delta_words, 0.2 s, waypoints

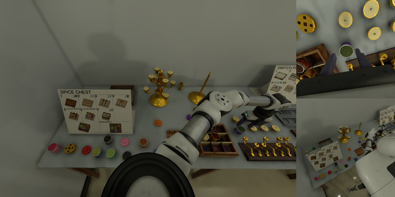R 592 612 327, -2 100 0, 99 2 -13, 56. Base. Head 0 48. Camera 697, 0 74 67, 100 0 0

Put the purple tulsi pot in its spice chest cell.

R right 1 down 11 near 3 tipaway 0 B500500500 E501501
